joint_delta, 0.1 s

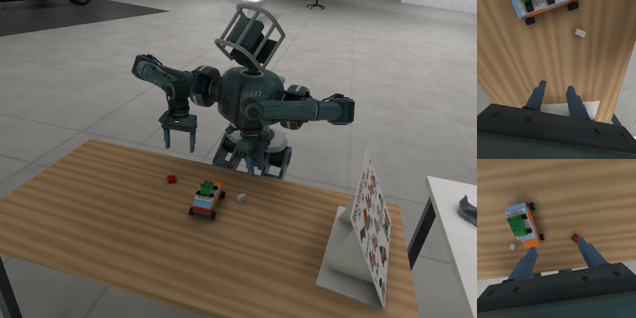R joints 116 22 -101 85 114 -91 49, 475 -68 216, -1 1 -100, 22 -98 -1, 79. L joints 118 41 -105 99 -74 99 -50, 453 215 205, 0 18 -98, -96 27 5, 41. Torso joints 232. Base. Camera 1407 548 828, -80 -33 -50, -42 90 7

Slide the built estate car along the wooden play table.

R489403521432504496534500 L546559476503481555654500 B500500500
